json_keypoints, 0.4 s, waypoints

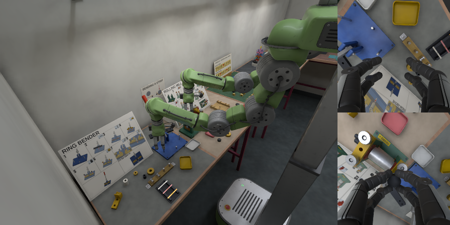R 529 136 185, 0 0 -100, -66 76 0, 4, tips 19 -10 147, 18 10 146, -18 11 147, -18 -10 146. L 488 433 148, 0 -1 -100, -72 70 -1, 49, tips 19 33 147, 18 -32 146, -18 -32 146, -18 32 146. Base. Camera -63 849 841, 61 -55 -58, -71 -71 -7
{"right": {"points": [529.2, 135.7, 305.1, 537.2, 126.7, 185.2, 521.5, 144.9, 185.1], "thumb": [18.6, -9.9, 146.6], "index": [18.4, 10.1, 146.3], "middle": [-18.4, 11.4, 147.1], "ring": [-18.4, -10.3, 146.4]}, "left": {"points": [488.1, 433.6, 268.0, 463.6, 456.9, 147.8, 512.9, 408.8, 148.2], "thumb": [18.7, 32.5, 146.8], "index": [18.4, -32.4, 146.3], "middle": [-18.4, -32.4, 146.2], "ring": [-18.4, 32.2, 146.4]}, "base": [0.0, 0.0, 0.000]}

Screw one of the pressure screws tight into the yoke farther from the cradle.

{"right": {"points": [526.5, 136.0, 305.1, 524.7, 125.2, 185.2, 528.4, 146.5, 185.1], "thumb": [18.7, -8.9, 146.3], "index": [18.4, 9.1, 145.9], "middle": [-18.4, 8.5, 146.6], "ring": [-18.4, -8.0, 146.0]}, "left": {"points": [487.5, 433.1, 268.6, 462.8, 456.6, 148.4, 512.5, 408.2, 148.8], "index": [18.4, -32.2, 146.1], "middle": [-18.4, -32.1, 146.3], "ring": [-18.4, 32.0, 146.3]}, "base": [0.4, 0.1, 0.001]}
